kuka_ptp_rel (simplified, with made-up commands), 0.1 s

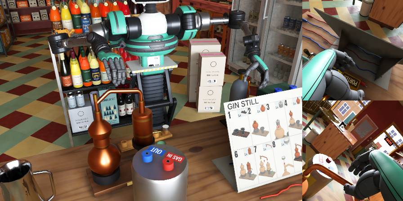R joints 55 79 -46 118 54 -42 28, 544 -295 437, 51 0 -86, 82 29 49, 29, tips 15 24 125, 21 68 125, 4 69 125, -12 69 122, -28 72 109. L joints 108 85 -114 111 -106 45 -86, 505 338 316, 27 -62 -74, -70 -65 29, 60, tips 15 -9 124, 21 -84 126, 4 -84 126, -12 -84 122, -28 -86 109. Torso joints 431. Base. Camera 1425 -421 811, -85 24 -46, 29 96 -3

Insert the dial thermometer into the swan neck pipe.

R: PTP_REL {A1 -0.41, A2 0.88, A3 0.89, A4 2.07, A5 -3.00, A6 -0.67, A7 6.31}
R: GRIP(29.6)
L: PTP_REL {A1 -0.01, A2 -0.05, A3 -0.01, A4 -0.06, A5 0.02, A6 -0.02, A7 -0.01}
L: GRIP(60.0)
